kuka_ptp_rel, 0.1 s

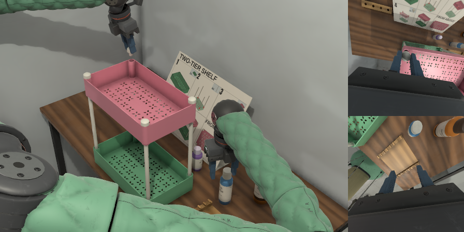R joints 67 40 -83 109 70 -88 3, 699 -110 948, 0 0 -100, 91 -42 0, 55. L joints 73 67 -71 116 77 -87 44, 727 389 1141, 21 -1 -98, -5 -100 0, 22. Torso joints 810. Base. Camera -27 -769 1879, 51 62 -60, 78 -63 0

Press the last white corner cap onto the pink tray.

L: PTP_REL {A1 -0.08, A2 0.13, A3 0.10, A4 0.21, A5 -0.12, A6 0.34, A7 0.19}
L: GRIP(0.0)
